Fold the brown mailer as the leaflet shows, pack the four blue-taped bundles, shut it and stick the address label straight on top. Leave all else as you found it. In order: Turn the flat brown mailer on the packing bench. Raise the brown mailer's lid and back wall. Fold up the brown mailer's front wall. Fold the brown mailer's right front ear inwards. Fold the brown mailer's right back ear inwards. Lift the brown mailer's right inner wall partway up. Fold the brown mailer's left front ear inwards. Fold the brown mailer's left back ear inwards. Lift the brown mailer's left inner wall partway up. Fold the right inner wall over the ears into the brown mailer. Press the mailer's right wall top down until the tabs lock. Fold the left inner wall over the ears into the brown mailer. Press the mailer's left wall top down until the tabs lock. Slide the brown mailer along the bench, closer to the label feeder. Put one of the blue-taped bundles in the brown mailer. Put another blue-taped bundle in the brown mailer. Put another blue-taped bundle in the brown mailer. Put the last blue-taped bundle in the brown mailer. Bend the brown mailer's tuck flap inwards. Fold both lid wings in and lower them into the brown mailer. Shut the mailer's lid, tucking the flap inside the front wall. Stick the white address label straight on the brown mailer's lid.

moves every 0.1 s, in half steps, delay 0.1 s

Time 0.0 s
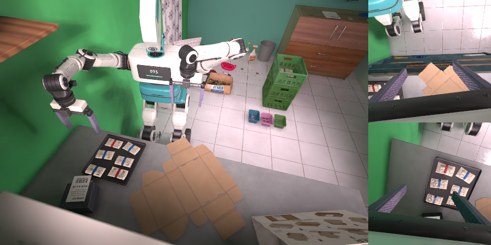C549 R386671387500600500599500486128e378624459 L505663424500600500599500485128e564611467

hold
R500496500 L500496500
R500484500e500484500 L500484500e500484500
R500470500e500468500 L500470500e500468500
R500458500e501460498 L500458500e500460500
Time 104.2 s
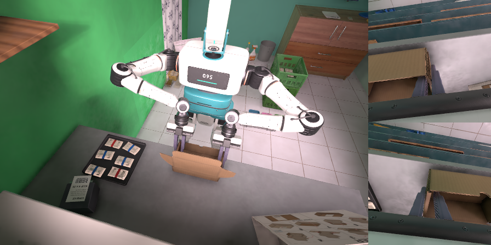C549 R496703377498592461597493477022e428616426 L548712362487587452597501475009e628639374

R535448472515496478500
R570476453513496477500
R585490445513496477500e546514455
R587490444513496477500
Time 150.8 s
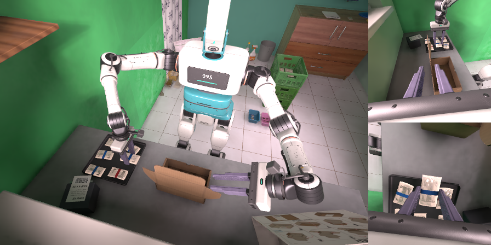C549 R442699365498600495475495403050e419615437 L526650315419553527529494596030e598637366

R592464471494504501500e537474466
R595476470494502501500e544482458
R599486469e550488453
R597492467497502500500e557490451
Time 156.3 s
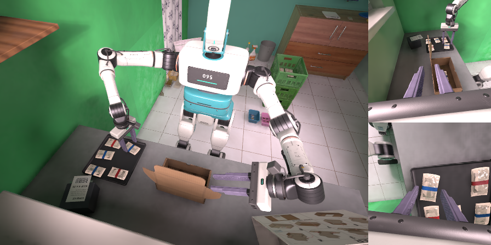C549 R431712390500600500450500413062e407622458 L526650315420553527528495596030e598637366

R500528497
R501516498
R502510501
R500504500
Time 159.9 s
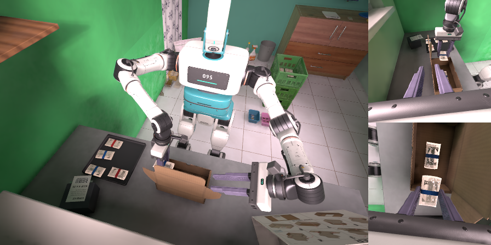C549 R485693351497599490469490405050e443613417 L526650315420553527528495596030e598636366

R588506470
R572524473501498498500
R553546478505498497500
R531566486508498496500
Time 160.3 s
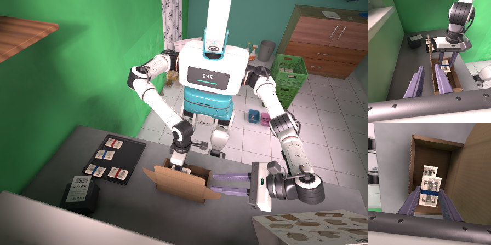C549 R501698345498600492471492405050e457618409 L526650315420553527528495596030e598636366

R515578491511498496500
R505568494
R502550497503500500500
R500526500
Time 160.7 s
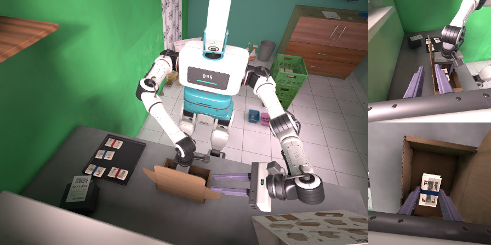C549 R503713344499600498471498404050e463629406 L526650315420553527528495596030e598636366

R500510500500500500515
R498502499
hold
hold
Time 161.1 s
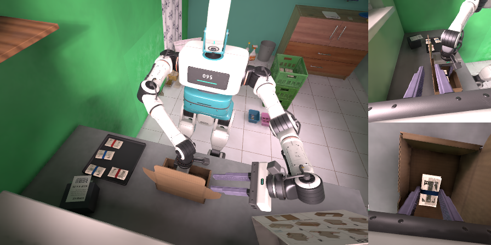C549 R503714344499600498471498404065e463630406 L526650315420553527528495596030e598636366

hold
hold
R496474502497500500500
R491446505493500502500e476456511
R480426509490500503500e464438520
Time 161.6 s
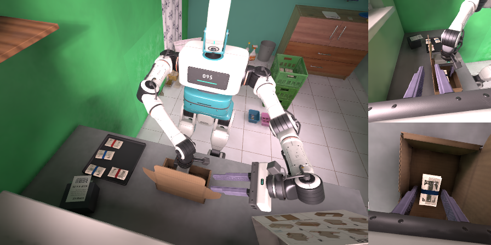C549 R503711344499600497471496404065e460625407 L526650314420553527528495596030e598636366

R466422514490500503500
R449432519493498502500
R436450523
R425470527500496500500
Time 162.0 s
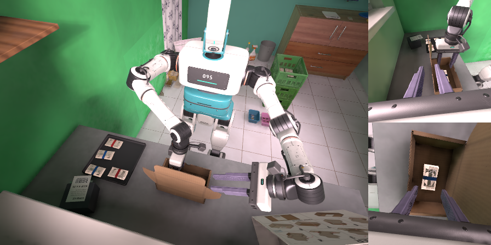C549 R494695347497599490472489404065e448614414 L526650315419553527528495596030e598637366

R415486530503494500500
R408500532506494499500
R406506532506494499497
R404508534506494499500e443500547
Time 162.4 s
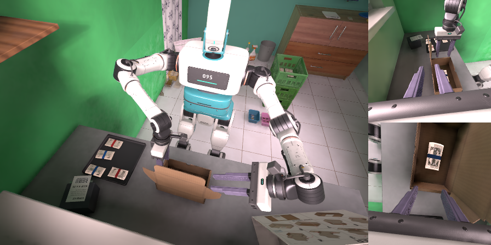C549 R475693354498600491476491403065e433614423 L526650315419553527528495596030e598637366

R404510534506494499500e448502546
R406510532504496501500
R404514531504496501500
R404518531504496501500
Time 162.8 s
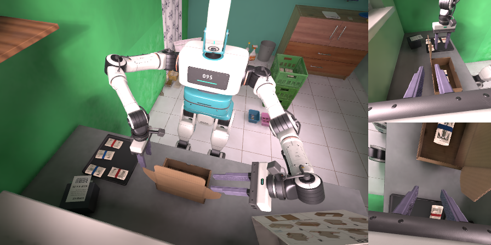C549 R453695361499600494480494402062e422615434 L526650315419553527528495596030e598637366

R404520531503496500500
R407522531503496500500
R407524531503496500500
R407524531504498501500
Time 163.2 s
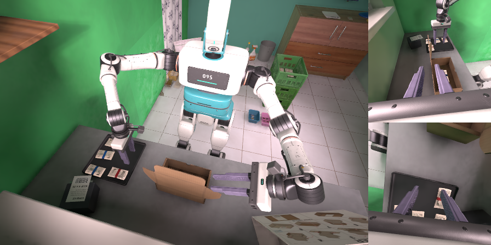C549 R432699368500600497484497401062e414620444 L526650315419553527528495596030e598637366

R405524530504498501500e482512529
R405524530503496500500
R405522530
R407524531502498501500
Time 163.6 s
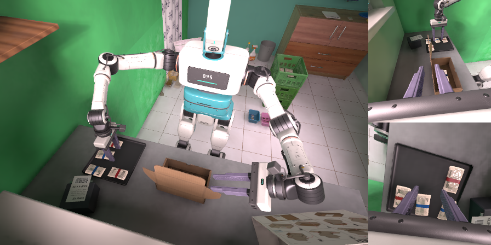C549 R411705375501600499486499401062e410624450 L526650315419553527528495596030e598637366

R415522527502496501500
R448514517502498501500
R482504506
hold
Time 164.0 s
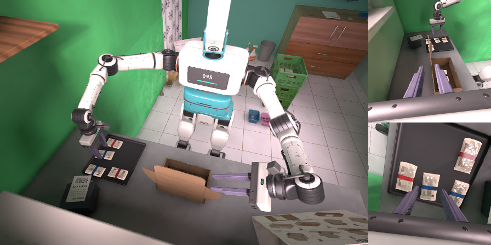C549 R396709380501600500488500401062e408626453 L526650315420553527528495596030e598637366

hold
hold
hold
R504518498
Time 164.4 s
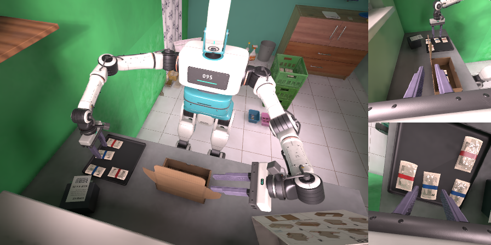C549 R397709380500600500487500401062e408626453 L526650315420553527528495596030e598637366

R505536497
R504538498
R503528500500502500500
R502518501
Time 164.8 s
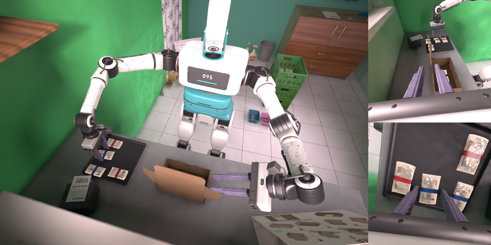C549 R397716380500600500487500401062e409629451 L526650315420553527528495596030e598637366

R500510500
hold
hold
R501500498500500500497
hold
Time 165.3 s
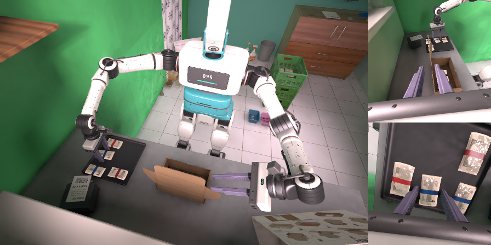C549 R397717380500600500487500401062e409630451 L526650315420553527528495596030e598637366

R500500500
R499500502500500500497
R500500500500500500497
R500500500500500500497
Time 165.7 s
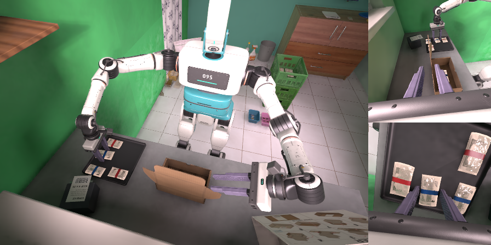C549 R397717380500600500487500401056e409630451 L526650315420553527528495596030e598637366

R500500500500500500497
R500500500500500500497
R500500500500500500497
R500500500500500500497
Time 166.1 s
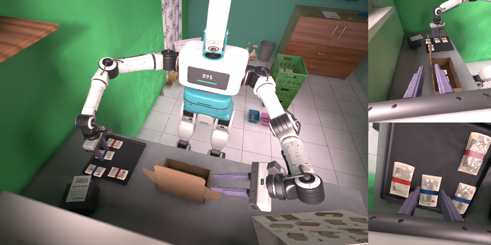C549 R397717380500600500487500401050e409630451 L526650315420553527528495596030e598637366

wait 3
R500500500500500500497
hold
hold
R504472498
R512444497e501472506
R536442487497502500500e503466502
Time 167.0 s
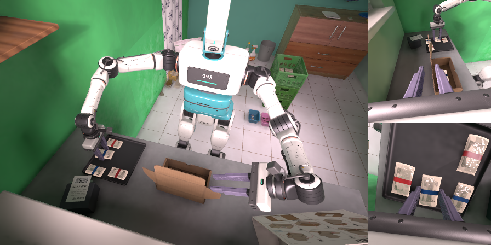C549 R399711379500600500487500401049e409627452 L526650315420553527528495596030e598637366

R562456480497504500500
R581466472497504500500
R592472468497504500500
R596474469497506500500
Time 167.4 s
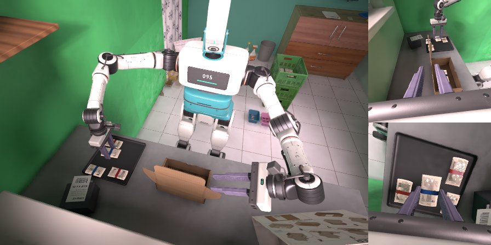C549 R415703374499600497483497401049e411622449 L526650315420553527528495596030e598637366

R598474470494506501500
R596472469494506501500
R596474469496506499500e529474460
R596476469497504500500
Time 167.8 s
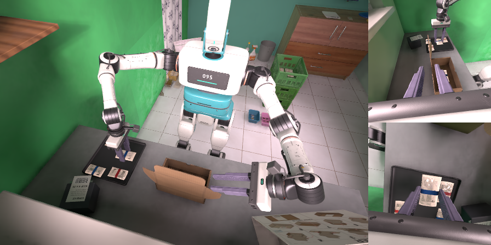C549 R437697367498600494479494402049e416617441 L526650315420553527528495596030e598636366

R596476469497504500500
R596482469496504499500
R597488467496504499500
R597494467497504500500
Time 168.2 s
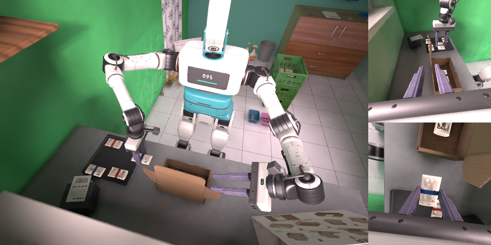C549 R458693360497600492476491403049e425614431 L526650315420553527528495596030e598636366

R600496467e559490448
R599496466497502500500e565490450
R599498466496502499500e566496452
R597498467496502499500
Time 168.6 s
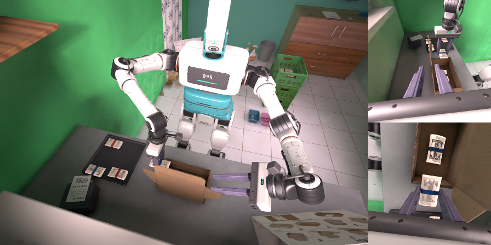C549 R480693352497599490474490404049e439612419 L526650315420553527528495596030e598636366

R596500469
R588512470501502498500
R572528473504504498500
R547554479508502496500
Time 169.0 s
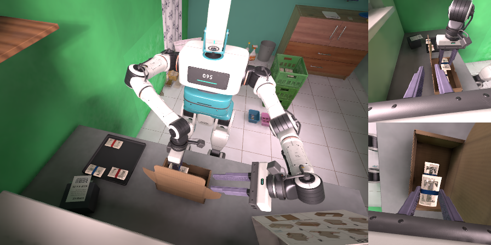C549 R499696346497600492472491405049e456616410 L526650315420553527528495596030e598636366

R527574485511500496500
R511570493508500496500
R502552497504500498500
R498528499
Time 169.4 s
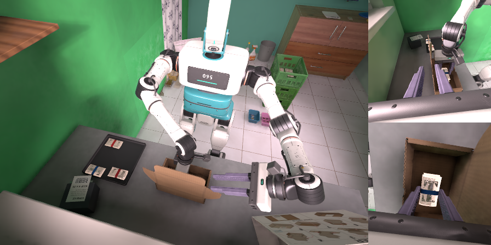C549 R503710344499600499471498404049e463627406 L526650315420553527528495596030e598636366

R500512500500500500515
hold
hold
hold
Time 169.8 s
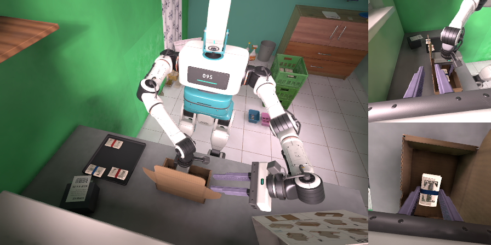C549 R503712344499600499471499404051e463628406 L526650315420553527528495596030e598636366

hold
hold
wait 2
R496474502496500502500
R489448504492500501500
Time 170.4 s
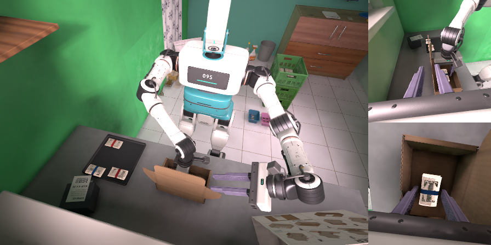C549 R503711344499600498471498404064e462626406 L526650315420553527528495596030e598636366

R475430509490500503500
R459428516492500504500
R443440524495500503500e446448533
R430460527498500503500
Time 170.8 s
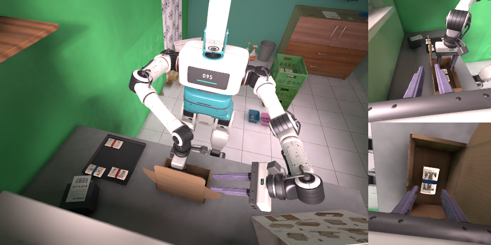C549 R496696347497600491471490405064e451615412 L526650315419553527528495596030e598636366

R418480529502500504500
R410494530506500505500
R406504532506500505500
R404508534506500505497
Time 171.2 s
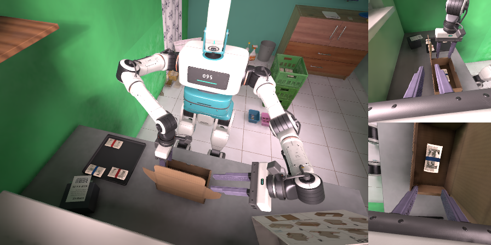C549 R478692353494599492472491405064e438612420 L526650315419553527528495596030e598636366

R404508531508500506500
R405508527508500506500
R404512521506500505500e464502533
R401516516505500504500
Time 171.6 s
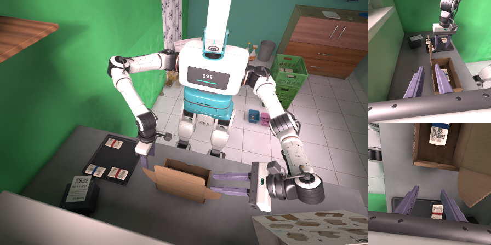C549 R456694360490599497472494404061e428613428 L526650315419553527528495596030e598636366

R401516506505500504500
R402520499505500504500
R403520494
R401522493502500504500
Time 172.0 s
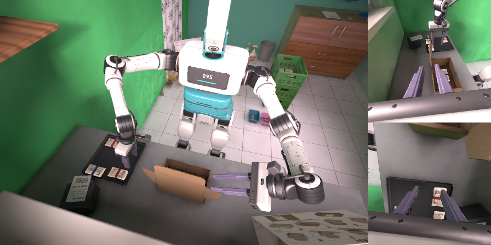C549 R434698360488599500472497404061e423618432 L526650315419553527528495596030e598637366

R399522492503500505500
R402522491
R403522490502500504500
R403522490502500504500
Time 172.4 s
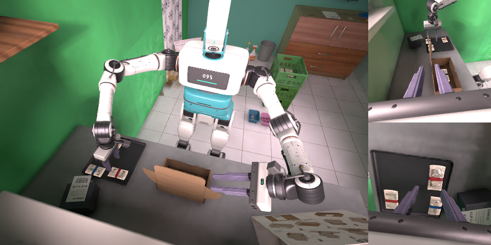C549 R412703359486599502472498404061e422624431 L526650315420553527528495596030e598637366

R406522490503500502500
R411520490502500504500
R442512493
R478504495500498503500
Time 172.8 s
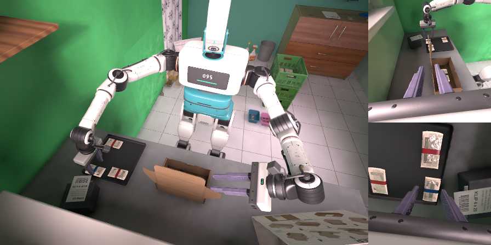C549 R392708357485599504472500404061e427632424 L526650315420553527528495596030e598637366

hold
hold
hold
hold
